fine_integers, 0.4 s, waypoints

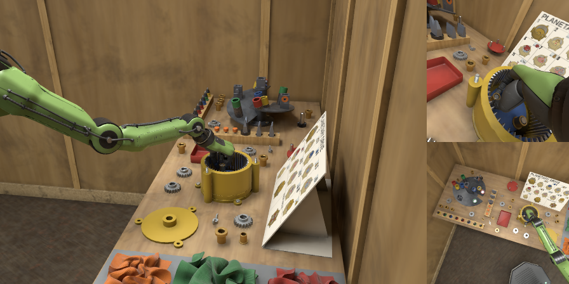R 718 -260 72, 10 18 -98, 87 -50 0, 6, tips 15 33 124, 15 62 125, 7 45 63, -10 42 56. Base. Camera -77 -1258 782, 54 72 -44, 79 -61 -2
71788,-26027,7222,-26154,-15147,-2735,583,1492,3270,12437,1529,6230,12527,691,4475,6328,-994,4220,5635,0,0,0

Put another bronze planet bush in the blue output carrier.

71759,-26120,7079,-26155,-15145,-2735,0,1598,4295,12162,1708,5256,12215,689,4477,6320,-992,4223,5627,0,0,1
